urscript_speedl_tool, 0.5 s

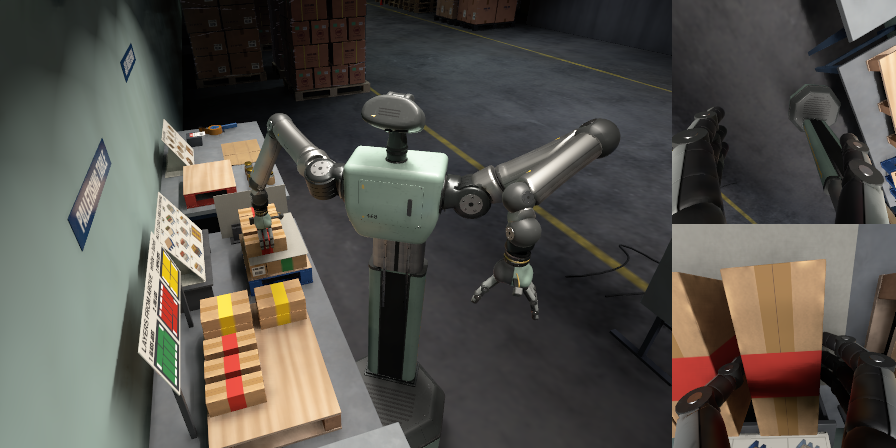R -363 1130 1603, 0 100 2, 30 2 -95, 79, tips 0 -50 145, 23 47 147, 0 47 147, -23 47 147. L 423 812 829, 0 100 0, -96 0 30, 126, tips 0 76 145, 23 -74 147, 0 -74 147, -23 -74 147. Base. Camera 1364, -2 55 84, 100 3 0

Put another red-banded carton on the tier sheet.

speedl(in_tool([0.001, 0.006, -0.044, 0.68, 0.01, 0.01]), a=5) # right
rq_move(95) # right
set_thumb([0.000, 0.000, 0.000]) # right
set_index([0.000, 0.000, 0.000]) # right
set_middle([0.000, 0.000, 0.000]) # right
set_ring([0.000, 0.000, 0.000]) # right
speedl(in_tool([0.001, -0.001, 0.000, 0.00, 0.00, 0.00]), a=5) # left
rq_move(0) # left
set_thumb([0.000, 0.000, 0.000]) # left
set_index([0.000, 0.000, 0.000]) # left
set_middle([0.000, 0.000, 0.000]) # left
set_ring([0.000, 0.000, 0.000]) # left
set_base([0.000, 0.000, 0.000])
